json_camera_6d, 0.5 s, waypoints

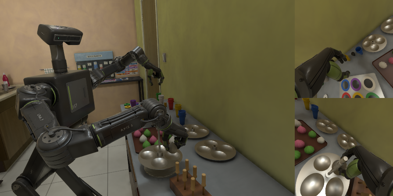R 100 192 735, -3 90 43, 89 -17 43, 29, tips 15 24 124, 24 68 125, 6 69 126, -10 41 63, -21 39 57. L 54 -94 1173, 6 97 25, -99 9 -9, 35, tips 15 -22 124, 24 -71 125, 6 -72 126, -10 -41 66, -21 -39 59. Base. Camera 479, -7 -97 -25
{"right": {"position": [0.100, 0.192, 0.735], "rotation": [-0.457, -0.394, 0.797, 0.889, -0.170, 0.426], "gripper": 0.029, "thumb": [0.015, 0.024, 0.124], "index": [0.024, 0.068, 0.125], "middle": [0.006, 0.069, 0.126], "ring": [-0.010, 0.041, 0.063], "little": [-0.021, 0.039, 0.057]}, "left": {"position": [0.054, -0.094, 1.173], "rotation": [0.110, 0.239, -0.965, -0.992, 0.086, -0.092], "gripper": 0.035, "thumb": [0.015, -0.022, 0.124], "index": [0.024, -0.071, 0.125], "middle": [0.006, -0.072, 0.126], "ring": [-0.010, -0.041, 0.066], "little": [-0.021, -0.039, 0.059]}, "base": [0.000, 0.000, 0.000]}

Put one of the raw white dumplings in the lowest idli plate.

{"right": {"position": [0.100, 0.207, 0.739], "rotation": [-0.460, -0.388, 0.799, 0.888, -0.176, 0.426], "gripper": 0.026, "thumb": [0.015, 0.027, 0.124], "index": [0.024, 0.068, 0.126], "middle": [0.006, 0.067, 0.125], "ring": [-0.010, 0.041, 0.062], "little": [-0.021, 0.039, 0.056]}, "left": {"position": [0.053, -0.094, 1.174], "rotation": [0.110, 0.239, -0.965, -0.992, 0.087, -0.092], "gripper": 0.034, "thumb": [0.016, -0.022, 0.125], "index": [0.024, -0.072, 0.125], "middle": [0.006, -0.071, 0.126], "ring": [-0.010, -0.041, 0.066], "little": [-0.021, -0.039, 0.059]}, "base": [0.000, 0.001, 0.000]}
